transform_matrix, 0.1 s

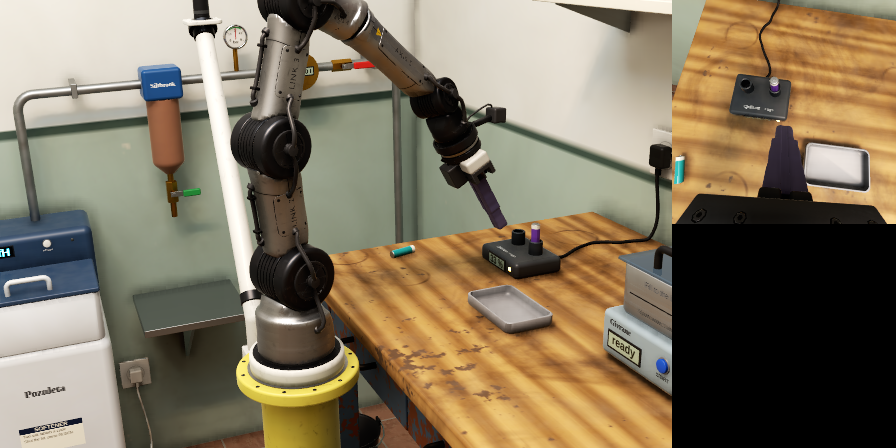R 375 95 111, 48 2 -88, 5 -100 0, 0. Camera -290 -1074 559, 30 90 -32, 94 -33 -4
matrix: 0.878 0.046 0.477 0.375 0.040 -0.999 0.022 0.095 0.477 -0.001 -0.879 0.111; gripper: 0.000

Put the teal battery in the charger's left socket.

matrix: 0.922 0.055 0.382 0.367 0.053 -0.998 0.015 0.118 0.382 0.006 -0.924 0.106; gripper: 0.014
